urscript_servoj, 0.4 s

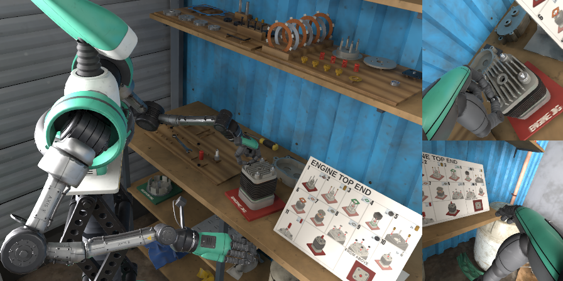R joints -42 36 9 129 -3 -25 67, 383 -293 166, 51 29 -81, 84 -38 39, 96, tips 15 -21 118, 21 115 119, 4 116 120, -12 116 116, -28 111 97. L joints 27 22 -36 101 5 -84 48, 516 133 169, 0 2 -100, -98 -20 -1, 2, tips 22 -34 107, 18 -58 109, 7 -45 63, -10 -43 56, -22 -42 51. Torso joints 445. Base. Camera 184 -1098 1038, 13 84 -52, 99 -12 5
servoj([-0.7253, 0.6239, 0.1561, 2.2541, -0.0459, -0.4414, 1.1756]) # right
rq_move(0) # right
set_thumb([0.015, -0.021, 0.118]) # right
set_index([0.021, 0.115, 0.119]) # right
set_middle([0.004, 0.116, 0.120]) # right
set_ring([-0.012, 0.116, 0.116]) # right
set_little([-0.028, 0.111, 0.097]) # right
servoj([0.4628, 0.3888, -0.6338, 1.7639, 0.0952, -1.4709, 0.8337]) # left
rq_move(249) # left
set_thumb([0.022, -0.034, 0.107]) # left
set_index([0.018, -0.058, 0.109]) # left
set_middle([0.007, -0.045, 0.063]) # left
set_ring([-0.010, -0.043, 0.056]) # left
set_little([-0.022, -0.042, 0.051]) # left
set_torso([0.445])
set_base([0.000, 0.000, 0.0000])

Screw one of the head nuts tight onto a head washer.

rq_move(1) # right
set_ring([-0.012, 0.115, 0.117]) # right
set_little([-0.028, 0.113, 0.096]) # right
servoj([0.4596, 0.3925, -0.6317, 1.7677, 0.0994, -1.4650, 0.8303]) # left
rq_move(255) # left
set_thumb([0.019, -0.052, 0.096]) # left
set_index([0.022, -0.040, 0.096]) # left
set_ring([-0.010, -0.044, 0.056]) # left
set_little([-0.021, -0.042, 0.051]) # left
set_base([0.000, 0.000, -0.0003])
